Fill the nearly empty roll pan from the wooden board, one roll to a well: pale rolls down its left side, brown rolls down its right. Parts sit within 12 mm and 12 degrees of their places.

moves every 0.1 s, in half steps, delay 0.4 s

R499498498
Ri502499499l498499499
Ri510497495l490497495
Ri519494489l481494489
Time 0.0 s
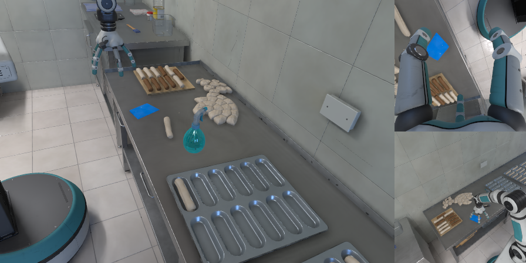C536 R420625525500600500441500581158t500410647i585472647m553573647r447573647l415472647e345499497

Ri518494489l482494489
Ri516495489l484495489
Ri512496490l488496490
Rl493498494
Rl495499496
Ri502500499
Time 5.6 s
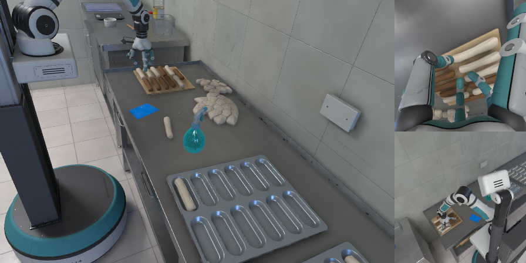C536 R436658616500600499584500554040t500468647i613463629m515521647r485521647l387464629e398519557

Rt500507497i498501501m496495497r504495497l502500501
Rt500517492i494502505m491488493r509488493l505502504
Rt500499501i501499499m501502501r499502501l500500499
Rt500495504
Rl496499497
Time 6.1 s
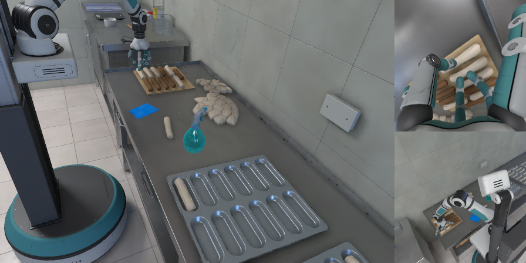C536 R432661624500600499591501542030t500475646i612464630m513518646r487518646l387463629e397525564

R499496496t500497502l499500500
Rl499500500
hold
hold
R499510496
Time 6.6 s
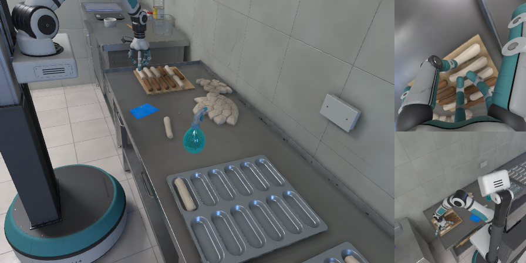C536 R432661624500600499591501542030t500477646i612463629m513518646r487518646l387463628e397524564

R499524494
R501532494500502500500
R501532496
R499532496
R499532496
R499528498
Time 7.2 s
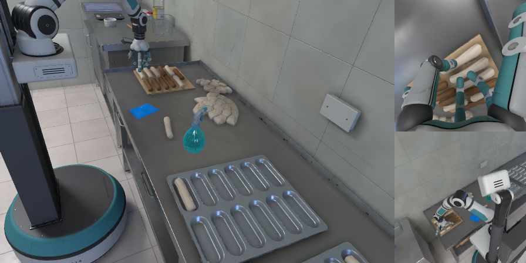C536 R432665624500600499591501542031t500476647i612463629m514519647r486519647l387463629e398527565

R499522498
R499510498
hold
hold
Rt500504500m498497500r502497500
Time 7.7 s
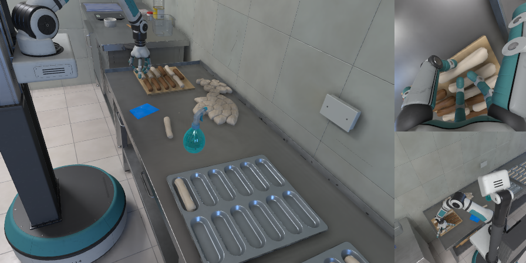C536 R432673623500600499591501541031t500476647i612463629m514519647r486519647l387463629e400532568

Rt500505500m497496500r503496500
Rt500505500
Rt500501500m499499500r501499500
Rt500504498i498501502m498497498r502497498l502501501
Rt500505497i494502505l504501504
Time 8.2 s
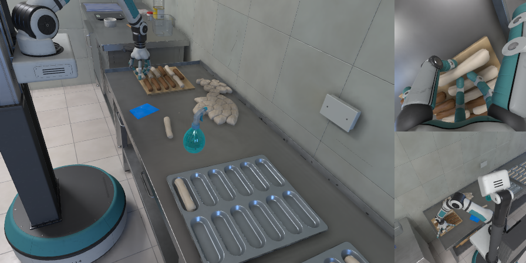C536 R432674623500600499591500541027t500479647i612463629m513517647r487517647l387463629e400532568

Rt500506497m497496498r503496498l505502505
Ri494502505l506502505
Ri494502505l504501504
Ri494502504l503501502
Ri495502504l504501503
R499488498
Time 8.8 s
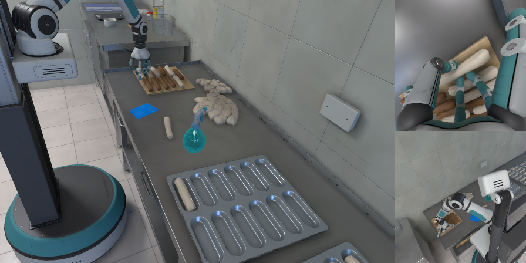C536 R432674623500600499591501541023t500480646i607465634m512516647r488516647l392465633e400532568

R500472498i498501502l504501503
R509456488
R526450471
R547456452i500500499
R568468432500502500500
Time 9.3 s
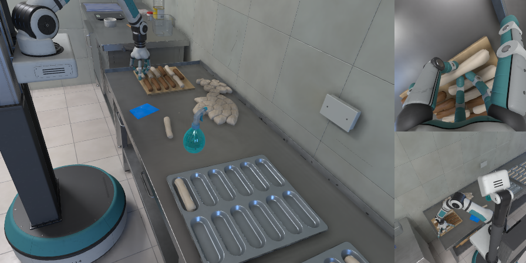C536 R432672623500600499591501541022t500481646i601467639m511516647r489516647l397467638e399531567

R582478417
R588486410i499500500
R590490409
R591492407
R591494407
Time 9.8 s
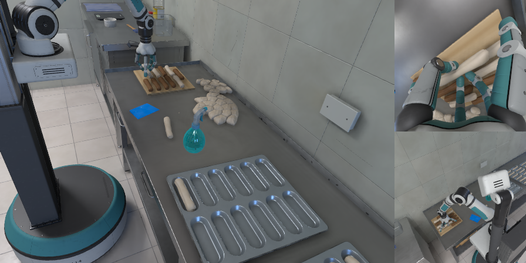C536 R447663610500600500591500541022t500481646i600468639m511516647r489516647l399467639e404523557

R590494409500502498500
R592496409
R591496407
R591498407
R591498407
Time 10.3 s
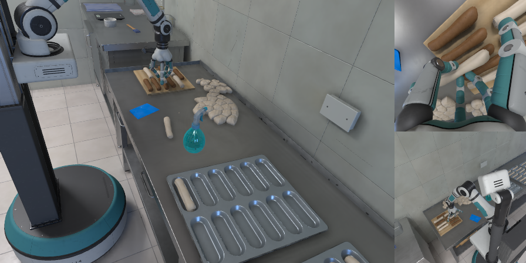C536 R471661585500600500592500540022t500481646i598468639m511516647r489516647l399467639e416523544

R591498407498502500500
R590498409
R590498409
R590498409i501500500m499496498r501496498
R591498407
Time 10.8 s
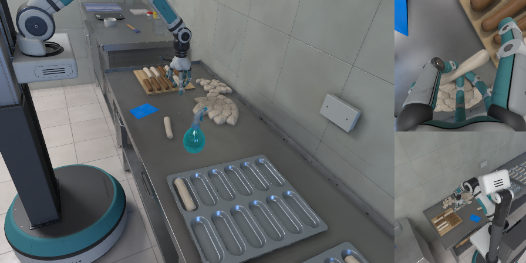C536 R493661563500600500592500540022t500481646i598468639m511516647r489516647l399467639e425526534

R591498407500502498500
R587496412
R582496419
R572498427
R560500439
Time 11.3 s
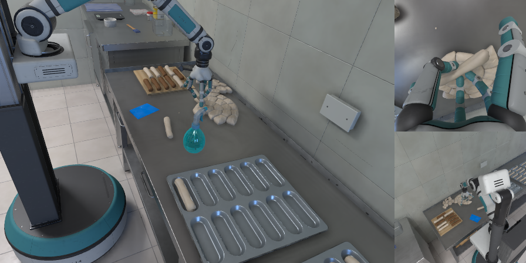C536 R518661539499600500592501539022t500481646i600468639m511515646r489515646l399467639e437537522

R546498454
R533496467
R519496480
R506498491
hold
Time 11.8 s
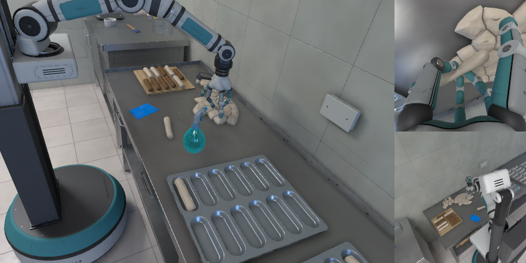C536 R539661519499600500592501538022t500481646i599468639m511515646r489515646l399467639e446555511

hold
R498496500
hold
hold
R498498501
hold
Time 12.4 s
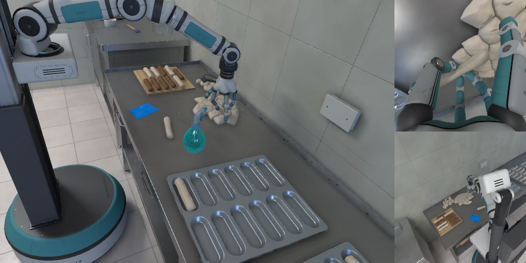C536 R541661516500600500592500538022t500481646i599468639m511515646r489515646l399467639e447559510

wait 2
B500498500
B500491500
B500480500
R499498496 B501469500
B501459500
B501451500
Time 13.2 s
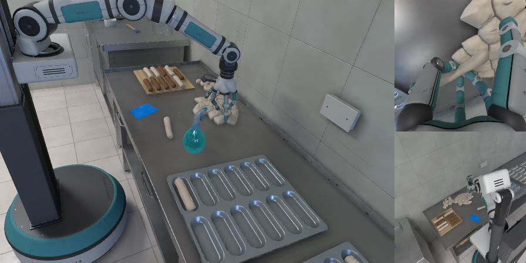C536 R542661516500600500592500538022t500481646i599468639m511515646r489515646l399467639e448559509

B502444500
B502439500
B502435500
B501433500
B502431500
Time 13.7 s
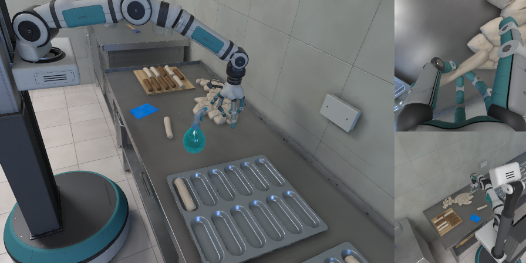C536 R550661498500600500592500538022t500481646i599468639m511515646r489515646l399467639e458559488

B502432500
B502435500
B501439500
B501444500
B501452500
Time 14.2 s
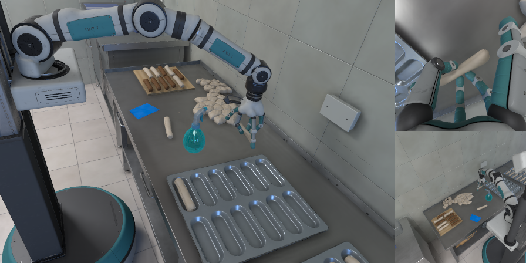C536 R566661466500600500592500538022t500481646i599468639m511515646r489515646l399467639e474558456

B501460500
B501470500
B501480500
B500490500
hold
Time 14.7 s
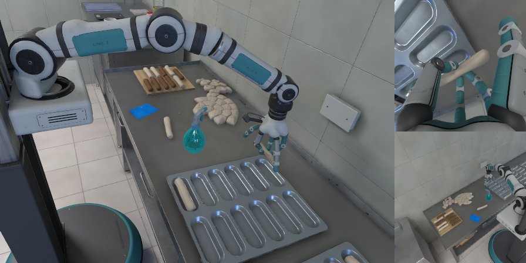C536 R579661441500600500592500538022t500481646i599468639m511515646r489515646l399467639e484558435

hold
hold
hold
hold
hold
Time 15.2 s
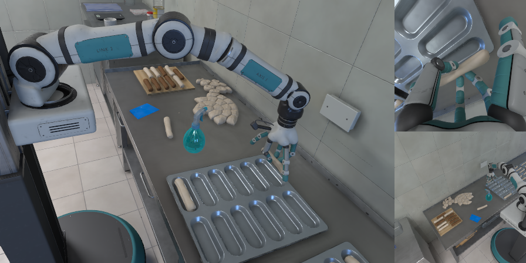C536 R583661433500600500592500538022t500481646i599468639m511515646r489515646l399467639e489558426

hold
R497512497
R497528497
R495536495
R497534495
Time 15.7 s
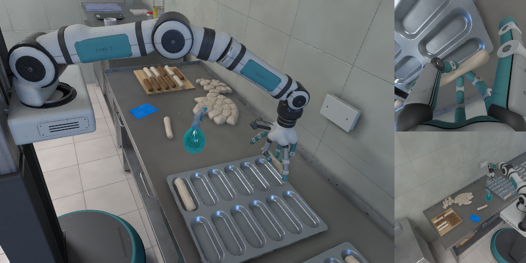C536 R583661433500600500592500538022t500481646i599468639m511515646r489515646l399467639e489559426

R497534497
R498534500
R496528499
R498520500
R498510500
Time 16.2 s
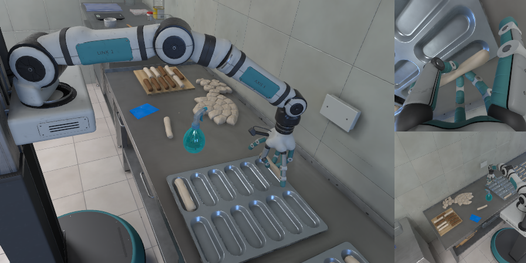C536 R582669432500600500592500538022t500481646i599468639m511515646r489515646l399467639e490564426

hold
hold
hold
R498498500500502500500t500502499m499499499r501499499
Rt500501500m500499500r500499500
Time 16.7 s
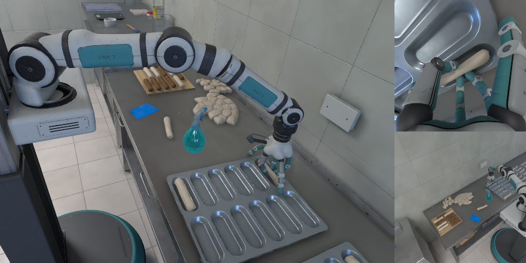C536 R582675432500600500592500538022t500481646i599468639m511515646r489515646l399467639e490568426

Rt500499500m500501500r500501500
Rm501501500r499501500
Rt500499500
Rt500498500i502499498m502502500r498502500l498499499
Ri506498496l495498496
Ri509497494l492498494
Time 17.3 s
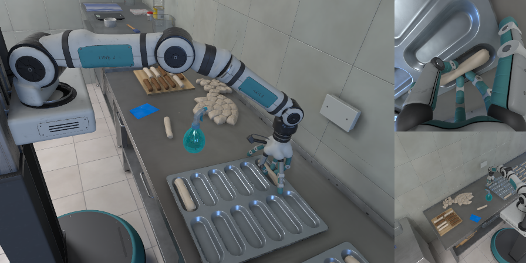C536 R582675432500600500593500538023t500480647i599468639m512516646r489516646l399467639e490568426

Ri510497493l493498494
Ri507498494l494498494
hold
Ri502499498l497499498
Ri502499498l498500498
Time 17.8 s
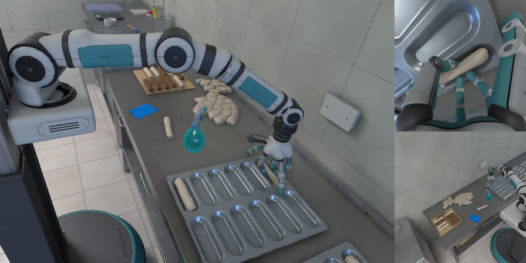C536 R582675432500600500593500538028t500478647i608465633m513518646r487518646l391465633e490568426

R498488500t500498500m501502500r499502500l496499496
R496470501i503499497
R492450508
R484438525
R469442550i503499497l499500499
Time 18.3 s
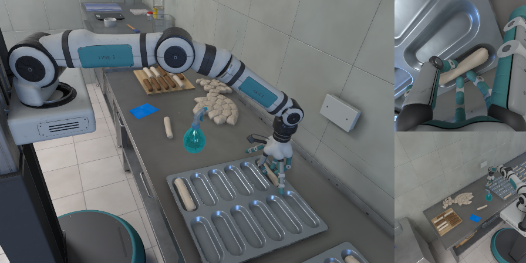C536 R582675432500600500593500538029t500477647i610464632m513518646r487518646l390464632e490567426

R453458581500498500500
R442476603
R439490615
R438496619
R440500619
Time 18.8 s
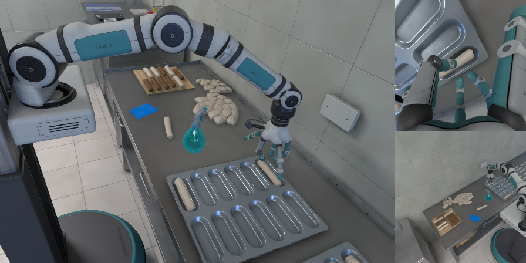C536 R578663439500600500593500538032t500476647i611464631m514519646r486519646l388464629e488555428

R442498620
R442498620502498500500
R442496620
R440498617
R434500616
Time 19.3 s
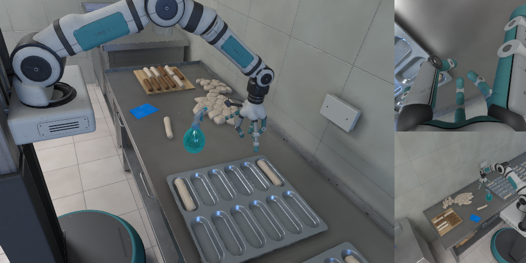C536 R562661470500600500592500538032t500476647i611464631m514519646r486519646l387464629e480544443

R429498612
R424498607500498500500
R419498604
R412498600
R409496595
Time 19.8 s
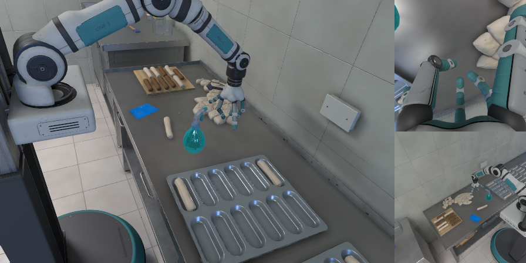C536 R546661502500600500592500539032t500476647i611464631m514519646r486519646l387464629e473541458

R406496590
R402498587502498500500
R397498584
R396498581
R394498579
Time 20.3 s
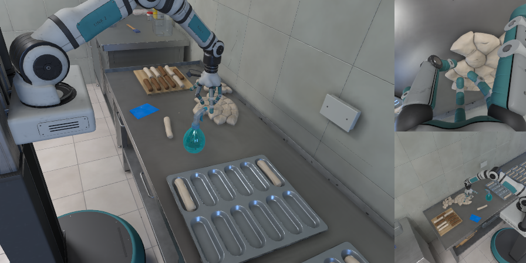C536 R521661533501600499592500540032t500476647i611464631m514519646r486519646l387464629e460539475

R394498579
R394498579501498502500
R394498579
R394500579
R392500579
